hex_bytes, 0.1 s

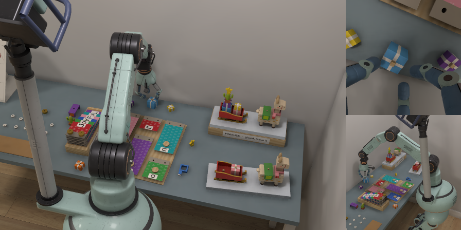R -123 1283 1463, 3 99 10, -90 -1 44, 39, tips 0 -45 146, 16 10 147, -16 10 146. Base. Camera 1354, 0 70 72, 100 1 0

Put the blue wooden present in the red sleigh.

80280780F7FA8007F3B8F800800800800800800800800800800800800
